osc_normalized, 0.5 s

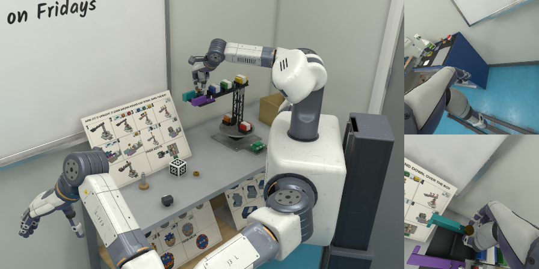R 446 -658 293, 0 0 -100, 67 -74 0, 15, tips 17 26 125, 15 66 126, 6 45 70, -10 41 62, -21 41 56. L 599 309 332, 0 0 -100, -100 0 0, 96, tips 15 12 123, 21 -106 124, 4 -106 125, -13 -107 122, -28 -104 102. Base. Camera 121 1047 1039, 16 -86 -48, -98 -19 1

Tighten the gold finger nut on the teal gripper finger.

[0.000, 0.000, 0.000, 0.000, 0.000, 0.000, 1.00, -0.075, 0.079, -0.004, 0.078, -0.075, -0.010, 0.000, 0.000, 0.000, 0.000, 0.000, 0.000, 0.000, 0.000, 0.000, 0.000, 0.000, 0.000, 0.000, 0.000, 0.000, -1.00, 0.000, 0.000, 0.000, 0.000, 0.000, 0.000, 0.000, 0.000, 0.000, 0.000, 0.000, 0.000, 0.000, 0.000, 0.000, 0.000, 0.000, 0.000]
